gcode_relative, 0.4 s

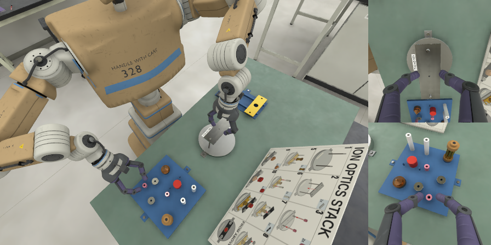R 403 -267 54, 53 25 -81, 42 -91 0, 25, tips 0 -21 146, 0 20 146. L 440 80 102, 0 -4 -100, 99 15 0, 39, tips 0 27 145, 0 -28 146. Base. Camera 621 -205 663, -44 30 -85, 63 78 -5

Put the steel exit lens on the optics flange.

T1 G91 G1 X0.0 Y0.0 Z0.0 A0.0 B0.0 C0.0 S25.1
T2 G91 G1 X0.8 Y0.1 Z-5.1 A0.0 B0.0 C0.0 S24.0
